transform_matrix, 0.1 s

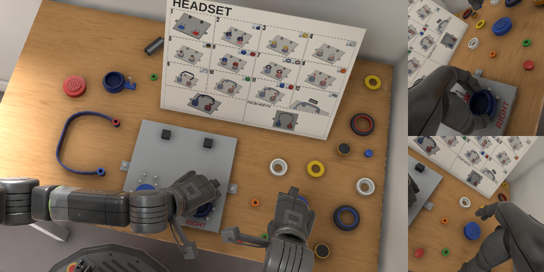R 443 -250 119, 0 0 -100, 96 28 0, 96, tips 15 -12 123, 24 105 124, 6 106 125, -10 40 66, -21 39 60. L 394 -86 38, 2 0 -100, -96 29 -2, 43, tips 15 -18 124, 24 -75 125, 6 -77 125, -11 -43 56, -22 -42 51. Base. Camera 203 -222 1083, 30 20 -93, 58 -81 1
right matrix: -0.275 0.961 0.000 0.443 0.961 0.275 -0.002 -0.250 -0.002 0.000 -1.000 0.119; gripper: 0.096; thumb: 0.015 -0.012 0.123; index: 0.024 0.105 0.124; middle: 0.006 0.106 0.125; ring: -0.010 0.040 0.066; little: -0.021 0.039 0.060
left matrix: -0.285 -0.958 0.023 0.394 -0.958 0.285 0.005 -0.086 -0.011 -0.021 -1.000 0.038; gripper: 0.043; thumb: 0.015 -0.018 0.124; index: 0.024 -0.075 0.125; middle: 0.006 -0.077 0.125; ring: -0.011 -0.043 0.056; little: -0.022 -0.042 0.051
base: 0.000 0.000 0.000

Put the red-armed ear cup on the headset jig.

right matrix: -0.275 0.961 0.000 0.443 0.961 0.275 -0.002 -0.249 -0.002 0.000 -1.000 0.119; index: 0.024 0.106 0.124; middle: 0.005 0.106 0.125; ring: -0.010 0.040 0.067; little: -0.021 0.038 0.060
left matrix: -0.285 -0.958 0.024 0.395 -0.958 0.285 0.004 -0.085 -0.011 -0.021 -1.000 0.035; gripper: 0.028; thumb: 0.017 -0.033 0.122; index: 0.023 -0.069 0.125; middle: 0.006 -0.068 0.123
